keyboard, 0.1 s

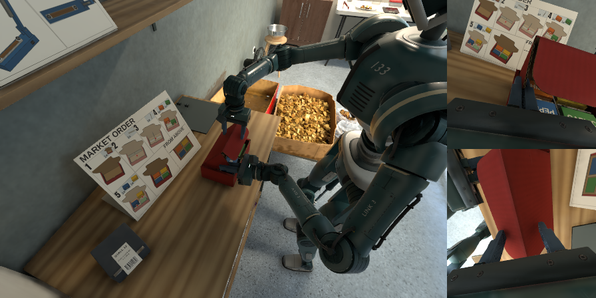R 36 587 618, 0 100 0, -94 0 35, 62. L -6 651 508, -93 19 32, 32 -4 95, 2. Base. Camera 752, 0 74 67, 100 1 0

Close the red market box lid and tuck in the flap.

R> f1
